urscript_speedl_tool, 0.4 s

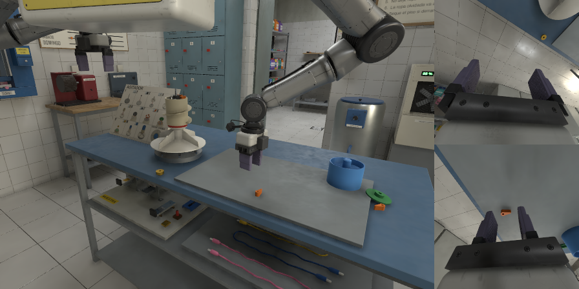R 106 302 700, 0 100 0, 67 0 74, 41. L -418 29 887, 0 100 0, 96 0 -29, 94. Base. Camera 404, 0 33 95, 100 -1 0

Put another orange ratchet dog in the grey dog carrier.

speedl(in_tool([-0.108, -0.020, 0.059, 0.00, 0.00, 0.02]), a=5) # right
rq_move(144) # right
speedl(in_tool([0.000, 0.000, 0.000, 0.00, 0.00, 0.00]), a=5) # left
rq_move(0) # left
set_base([0.000, 0.000, 0.000])
